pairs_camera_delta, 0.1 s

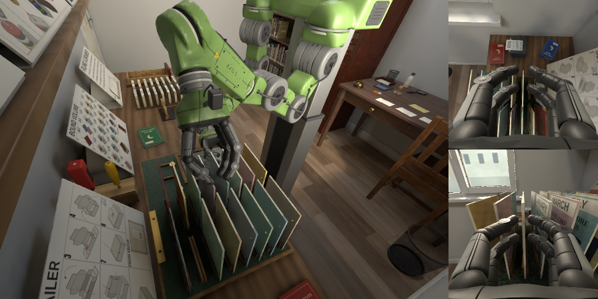R -11 26 745, 40 62 -67, -91 24 -33, 14, tips 18 -15 147, 18 15 147, -18 15 147, -18 -15 146. L -16 45 375, 21 97 11, -92 23 -33, 14, tips 18 15 147, 18 -15 147, -18 -15 146, -18 15 146. Base. Camera 695, 5 -75 -66

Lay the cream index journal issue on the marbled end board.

R: position x=+6 y=+9 z=-10 rotation rx=+0.0 ry=-0.2 rz=+0.2 thumb thumb_x=+0 thumb_y=-1 thumb_z=+0 index index_x=+0 index_y=+0 index_z=+0 middle middle_x=+0 middle_y=+0 middle_z=+0 ring ring_x=+0 ring_y=+0 ring_z=+0 | L: position x=+0 y=+0 z=+0 grip=-1 index index_x=+0 index_y=+0 index_z=+0 middle middle_x=+0 middle_y=+0 middle_z=+0 ring ring_x=+0 ring_y=+0 ring_z=+0 | base forward=+0 left=+0 turn_left=+0.0
